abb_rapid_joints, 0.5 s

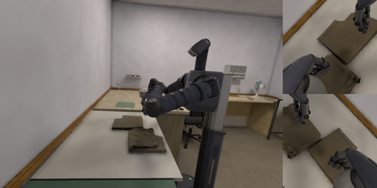R joints 35 55 -35 133 66 -91 34, 388 -196 193, -29 -2 -96, 86 44 -27, 61, tips 15 8 125, 21 85 125, 4 85 126, -13 86 122, -28 87 109. L joints 69 22 -79 127 54 -99 90, 366 -10 192, -28 -6 -96, -95 16 26, 61, tips 15 -9 124, 21 -85 126, 4 -85 125, -12 -85 122, -27 -87 109. Torso joints 745. Base. Camera 389 968 532, 6 -98 -20, -100 -8 6
T_ROB_R: MoveAbsJ [35.2,55.3,-34.7,132.5,65.5,-91.3,33.8], vmax, fine, tool0;
T_ROB_R: g_MoveTo 61.4;
T_ROB_R: Set_thumb [15.0,8.4,124.6];
T_ROB_R: Set_index [21.1,84.6,125.3];
T_ROB_R: Set_middle [3.9,85.2,125.6];
T_ROB_R: Set_ring [-12.8,85.5,122.0];
T_ROB_R: Set_little [-27.7,87.2,108.9];
T_ROB_L: MoveAbsJ [68.8,22.5,-78.8,127.5,53.6,-98.8,90.0], vmax, fine, tool0;
T_ROB_L: g_MoveTo 61.3;
T_ROB_L: Set_thumb [15.0,-8.8,124.2];
T_ROB_L: Set_index [21.2,-85.2,125.6];
T_ROB_L: Set_middle [4.0,-85.0,124.8];
T_ROB_L: Set_ring [-12.0,-84.8,121.9];
T_ROB_L: Set_little [-27.4,-86.5,109.5];
Set_torso [744.9];
Set_base [0.0,0.0,0.0];

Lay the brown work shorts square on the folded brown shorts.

T_ROB_R: MoveAbsJ [42.4,38.6,-45.2,124.6,52.7,-95.5,38.9], vmax, fine, tool0;
T_ROB_R: g_MoveTo 50.5;
T_ROB_R: Set_thumb [15.2,14.3,124.7];
T_ROB_R: Set_index [21.1,79.8,125.3];
T_ROB_R: Set_middle [3.9,82.1,125.6];
T_ROB_R: Set_ring [-12.8,82.5,122.0];
T_ROB_R: Set_little [-27.7,84.5,108.8];
T_ROB_L: MoveAbsJ [66.9,37.8,-77.2,128.0,52.1,-90.4,79.6], vmax, fine, tool0;
T_ROB_L: g_MoveTo 55.8;
T_ROB_L: Set_thumb [15.1,-12.2,124.3];
T_ROB_L: Set_index [21.2,-81.5,125.6];
T_ROB_L: Set_middle [4.0,-82.3,125.5];
T_ROB_L: Set_ring [-12.1,-83.1,121.9];
T_ROB_L: Set_little [-27.5,-85.0,109.5];
